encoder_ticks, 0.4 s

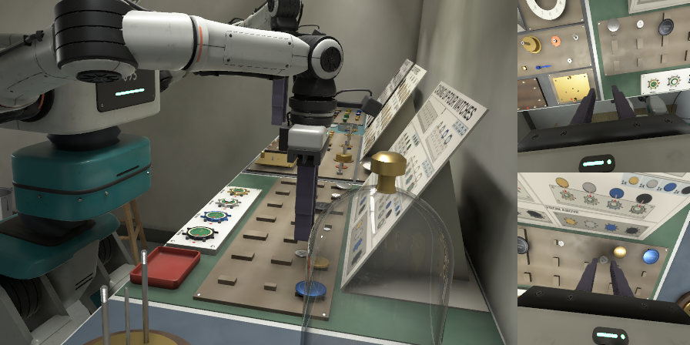R joints 109 24 -106 77 -72 86 -134, 534 -131 46, 0 0 -100, 8 -100 0, 31. L joints 124 63 -98 114 114 -104 58, 370 291 143, 0 0 -100, 9 -100 0, 40. Torso joints 268. Base. Camera 675 -837 332, -29 92 -27, 95 31 4
3283,2321,837,2928,1233,3021,518,31,3461,2769,933,3347,3340,861,2703,40,268,0,0,2048

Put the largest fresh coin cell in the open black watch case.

3251,2324,826,2944,1208,2986,529,31,3462,2770,933,3348,3340,861,2704,40,268,0,0,2048
